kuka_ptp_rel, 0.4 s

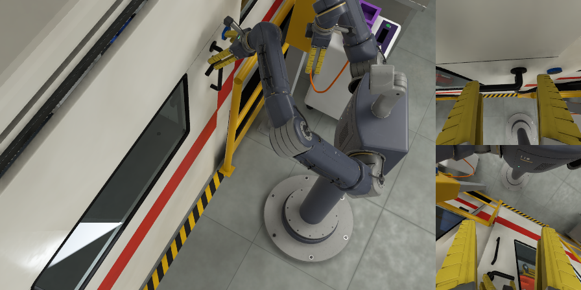R joints 143 28 -78 105 -84 136 -141, 290 -95 1491, 0 0 -100, -2 100 0, 110. L joints 137 9 -102 90 -102 80 42, 603 -102 1430, 62 -21 -76, -31 -95 1, 100. Camera 493 889 2810, 4 -41 -91, -99 -16 3

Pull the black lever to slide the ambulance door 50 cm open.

R: PTP_REL {A1 0.00, A2 0.09, A3 0.02, A4 0.06, A5 0.01, A6 0.01, A7 -0.01}
L: PTP_REL {A1 0.01, A2 -0.47, A3 -0.32, A4 -0.26, A5 -0.20, A6 0.28, A7 0.14}
L: GRIP(100.1)
